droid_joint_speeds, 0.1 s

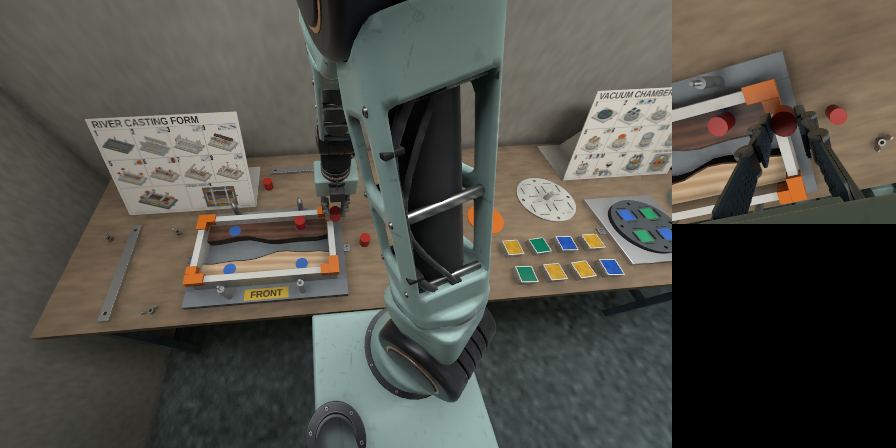R joints -42 21 -29 132 19 25 -2, 397 96 970, 11 0 -99, 0 -100 0, 30. Torso joints 430. Base. Head -5 58. Camera -11 129 1552, 53 -5 -85, -9 -100 0

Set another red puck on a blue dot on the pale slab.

[-0.85, -0.19, -0.12, 0.34, -0.23, -0.15, 0.89, 1.00, 0.000, 0.000, 0.000, 0.00, 0.00, 0.00]
